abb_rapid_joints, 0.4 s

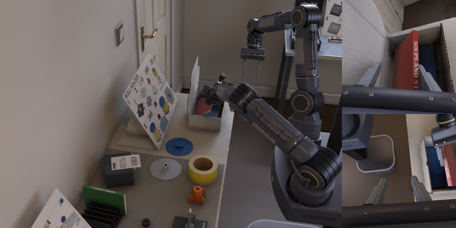R joints 33 10 -21 92 11 89 -144, 289 -444 218, 1 53 -85, 100 -3 0, 50. L joints -36 77 24 63 -60 17 -17, 487 -378 102, 32 -68 -66, -88 4 -47, 72. Torso joints 476. Base. Camera 373 1238 1141, 14 -81 -57, -98 -17 0
T_ROB_R: MoveAbsJ [33.4,9.6,-20.9,91.8,11.1,88.5,-143.7], vmax, fine, tool0;
T_ROB_R: g_MoveTo 49.6;
T_ROB_L: MoveAbsJ [-36.4,77.2,23.8,63.2,-60.4,16.6,-16.6], vmax, fine, tool0;
T_ROB_L: g_MoveTo 72.4;
Set_torso [475.7];
Set_base [0.0,0.0,0.0];

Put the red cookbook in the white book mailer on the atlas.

T_ROB_L: MoveAbsJ [-35.1,83.1,32.8,53.6,-51.9,35.4,-24.9], vmax, fine, tool0;
Set_base [0.0,0.1,0.0];
